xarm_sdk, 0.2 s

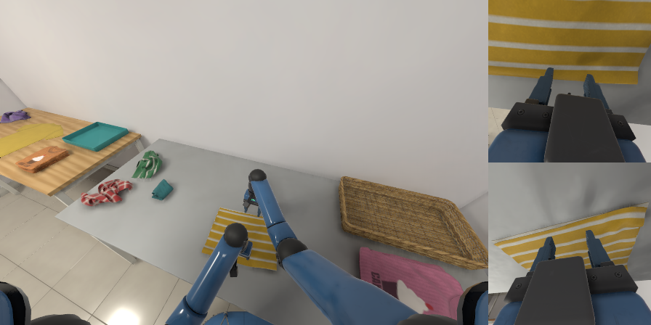R 568 -44 852, -15 7 -99, -32 -95 -1, 58. L 369 14 855, 10 -5 -99, -33 -94 1, 57. Base. Head 0 42. Camera 114 0 1601, 74 0 -67, 0 -100 0
right.set_servo_cartesian([567.6, -44.0, 851.7, -179.2, 9.7, -18.7])
right.set_gripper_position(524)
left.set_servo_cartesian([368.6, 14.3, 855.1, 179.3, -6.5, -19.3])
left.set_gripper_position(520)
base.move(0.0, 0.0, 0.0)
head.move(0.0, 42.0)

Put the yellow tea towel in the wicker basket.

right.set_servo_cartesian([564.7, -38.7, 850.4, -179.5, 9.1, -14.2])
left.set_servo_cartesian([358.9, 12.0, 853.9, 180.1, -5.8, -14.4])
base.move(0.1, -0.2, 0.0)
head.move(0.0, 42.2)
